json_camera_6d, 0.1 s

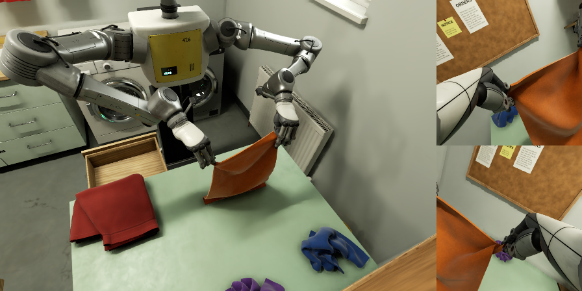R -30 51 766, 32 78 54, 53 32 -78, 0, tips 19 50 133, 27 58 137, 6 47 131, -11 51 131. L 220 -9 865, -12 91 39, -22 -41 88, 0, tips 19 -52 133, 28 -60 137, 5 -41 130, -11 -51 132. Base. Camera 1748, 5 -66 -75
{"right": {"position": [-0.030, 0.051, 0.766], "rotation": [0.781, -0.542, 0.311, 0.534, 0.320, -0.782], "gripper": 0.000, "thumb": [0.019, 0.050, 0.133], "index": [0.027, 0.058, 0.137], "middle": [0.006, 0.047, 0.131], "ring": [-0.011, 0.051, 0.131]}, "left": {"position": [0.220, -0.009, 0.865], "rotation": [-0.967, -0.020, -0.253, -0.222, -0.410, 0.884], "gripper": 0.000, "thumb": [0.019, -0.052, 0.133], "index": [0.028, -0.060, 0.137], "middle": [0.005, -0.041, 0.130], "ring": [-0.011, -0.051, 0.132]}, "base": [0.000, 0.000, 0.000]}

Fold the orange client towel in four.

{"right": {"position": [-0.034, 0.020, 0.750], "rotation": [0.787, -0.537, 0.305, 0.530, 0.334, -0.779], "gripper": 0.000, "thumb": [0.024, 0.086, 0.110], "index": [0.018, 0.028, 0.123], "middle": [0.005, 0.042, 0.128], "ring": [-0.011, 0.051, 0.131]}, "left": {"position": [0.216, -0.039, 0.848], "rotation": [-0.966, -0.021, -0.257, -0.224, -0.424, 0.877], "gripper": 0.000, "thumb": [0.024, -0.088, 0.110], "index": [0.018, -0.029, 0.122], "middle": [0.005, -0.039, 0.128], "ring": [-0.011, -0.052, 0.132]}, "base": [0.000, 0.000, 0.000]}
